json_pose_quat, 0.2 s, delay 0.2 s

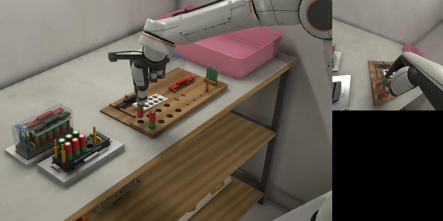R 688 183 887, 4 -1 -100, 93 -36 5, 3, tips 21 49 176, 22 84 177, 9 63 91, -14 59 81, -31 59 73. Camera -343 787 1604, 70 -47 -54, -54 -84 4
{"arm": {"position": [0.688, 0.183, 0.887], "rotation": [0.018, 0.823, 0.567, 0.014], "gripper": 0.003, "thumb": [0.021, 0.049, 0.176], "index": [0.022, 0.084, 0.177], "middle": [0.009, 0.063, 0.091], "ring": [-0.014, 0.059, 0.081], "little": [-0.031, 0.059, 0.073]}}

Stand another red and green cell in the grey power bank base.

{"arm": {"position": [0.677, 0.241, 0.949], "rotation": [0.016, 0.766, 0.643, 0.013], "gripper": 0.000, "thumb": [0.023, 0.059, 0.173], "index": [0.024, 0.074, 0.174], "middle": [0.009, 0.063, 0.090], "ring": [-0.015, 0.060, 0.080], "little": [-0.030, 0.059, 0.073]}}
